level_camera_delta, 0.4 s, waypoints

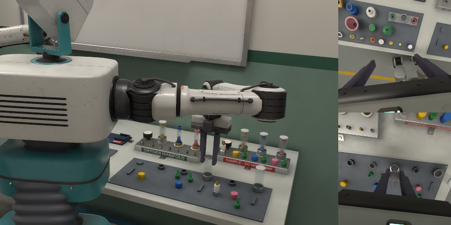R 156 593 1164, 0 100 0, 91 0 -41, 31. L -405 428 1228, 0 100 0, 100 0 -9, 128. Base. Camera 1435, 1 34 94, 100 -3 0

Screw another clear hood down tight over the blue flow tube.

R490470520500500500494 L500500500 B499500500
